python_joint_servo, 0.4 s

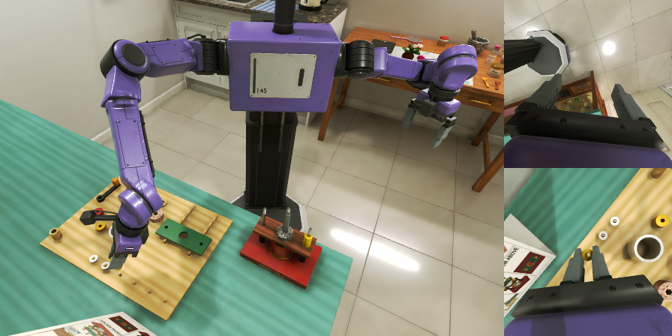R joints 114 35 31 76 -71 -69 -54, 620 -426 888, 19 -46 -87, -93 -38 -1, 19. L joints 134 113 71 137 -15 -159 37, 291 409 1051, 0 0 -100, 87 50 0, 94. Torso joints 758. Base. Camera 978 -98 1553, -72 1 -69, 0 100 2
right.servo_j([1.982, 0.614, 0.534, 1.335, -1.246, -1.196, -0.939])
right.gripper.move(0.019)
left.servo_j([2.335, 1.971, 1.241, 2.390, -0.264, -2.767, 0.653])
left.gripper.move(0.094)
torso.move(0.758)
base.move(0.000, 0.000, 0.000)

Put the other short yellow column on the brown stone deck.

right.servo_j([2.178, 0.569, 0.570, 1.634, -1.236, -1.295, -0.841])
right.gripper.move(0.000)
left.servo_j([2.338, 1.972, 1.237, 2.391, -0.268, -2.766, 0.652])
